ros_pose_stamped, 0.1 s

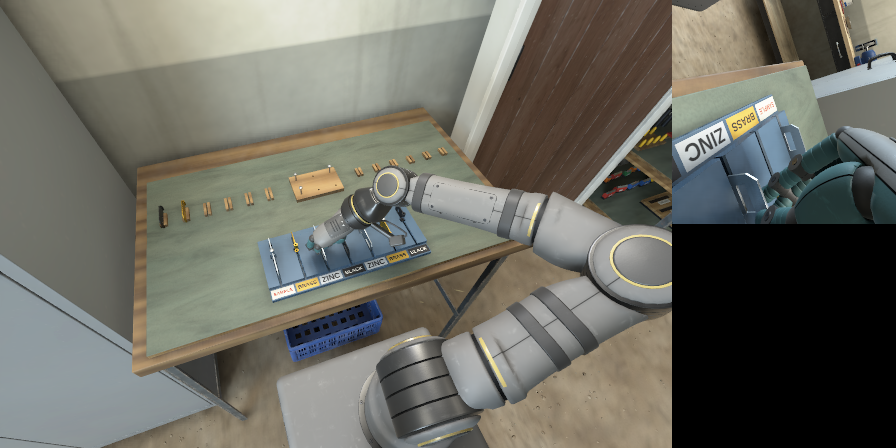R 381 39 57, 37 11 -92, -16 99 5, 2, tips 13 30 105, 20 47 107, 7 44 106. Base. Camera 10 134 623, 58 -20 -79, -32 -95 0
pose: {position: {x: 0.3809, y: 0.0387, z: 0.0566}, orientation: {x: -0.072, y: 0.978, z: 0.042, w: 0.192}}
gripper: {position: 0.0023}
thumb: {thumb_x: 0.0134, thumb_y: 0.0305, thumb_z: 0.1052}
index: {index_x: 0.0203, index_y: 0.0470, index_z: 0.1067}
middle: {middle_x: 0.0066, middle_y: 0.0438, middle_z: 0.1063}
base: {forward: 0.0000, left: 0.0000, turn_left: 0.000}

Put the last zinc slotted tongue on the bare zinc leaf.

pose: {position: {x: 0.4032, y: 0.0387, z: 0.0752}, orientation: {x: -0.042, y: 0.983, z: 0.042, w: 0.174}}
gripper: {position: 0.0125}
thumb: {thumb_x: 0.0134, thumb_y: 0.0235, thumb_z: 0.1042}
index: {index_x: 0.0196, index_y: 0.0536, index_z: 0.1056}
middle: {middle_x: 0.0066, middle_y: 0.0528, middle_z: 0.1052}
base: {forward: 0.0000, left: 0.0001, turn_left: 0.000}
